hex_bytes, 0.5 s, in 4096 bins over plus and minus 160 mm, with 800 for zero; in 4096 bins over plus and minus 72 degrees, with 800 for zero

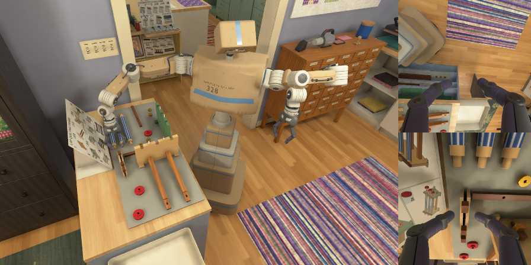R -445 1015 937, 12 96 -26, 91 0 41, 34, tips 0 -26 146, 0 25 146. L 438 817 836, -5 99 -16, 58 -10 -80, 44, tips 0 30 146, 0 -30 146. Base. Camera 1116, 2 69 73, 100 -3 0

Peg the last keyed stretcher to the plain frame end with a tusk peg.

8008009A5800800800B9C800800800800800800800800800800800800A6E800800800800800800800800800
